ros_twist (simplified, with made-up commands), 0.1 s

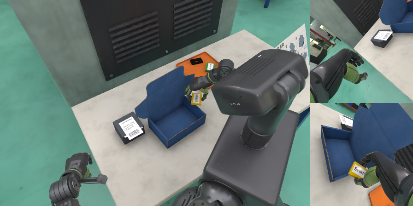R 302 -338 131, 1 -1 -100, 94 35 1, 45, tips 15 16 124, 23 76 125, 6 76 125, -10 43 56, -22 42 51. L 498 219 183, 12 -13 -98, -63 75 -18, 32, tips 15 -23 124, 21 -70 125, 4 -70 125, -12 -71 122, -27 -73 109. Base. Camera 58 364 989, 37 -52 -77, -85 -52 -6

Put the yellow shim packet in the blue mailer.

right_twist: {linear: {x: 0.069, y: 0.174, z: -0.004}, angular: {x: 0.02, y: -0.01, z: 0.67}}
right_gripper: {position: 0.030}
right_thumb: {thumb_x: 0.000, thumb_y: 0.000, thumb_z: 0.000}
right_index: {index_x: 0.000, index_y: 0.000, index_z: 0.000}
right_middle: {middle_x: 0.000, middle_y: 0.000, middle_z: 0.000}
right_ring: {ring_x: 0.000, ring_y: 0.000, ring_z: 0.000}
right_little: {little_x: 0.000, little_y: 0.000, little_z: 0.000}
left_twist: {linear: {x: 0.000, y: 0.000, z: 0.000}, angular: {x: 0.00, y: 0.00, z: 0.00}}
left_gripper: {position: 0.033}
left_thumb: {thumb_x: 0.000, thumb_y: 0.000, thumb_z: 0.000}
left_index: {index_x: 0.000, index_y: 0.000, index_z: 0.000}
left_middle: {middle_x: 0.000, middle_y: 0.000, middle_z: 0.000}
left_ring: {ring_x: 0.000, ring_y: 0.000, ring_z: 0.000}
left_little: {little_x: 0.000, little_y: 0.000, little_z: 0.000}
cmd_vel: {linear: {x: 0.000, y: 0.000}, angular: {z: 0.00}}
